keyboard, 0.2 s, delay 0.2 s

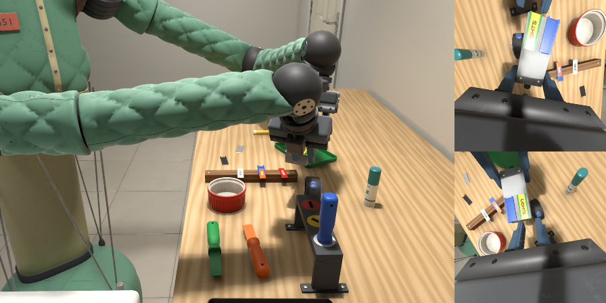R 160 350 724, 23 83 51, 91 0 -41, 22. L 189 362 833, -11 97 -23, -91 0 42, 49. Camera 497, 0 42 91, 100 0 0

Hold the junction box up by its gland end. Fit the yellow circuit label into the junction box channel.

R> a16 r3 s26 e3 z23 L> d3 f3 w29 q5 x10
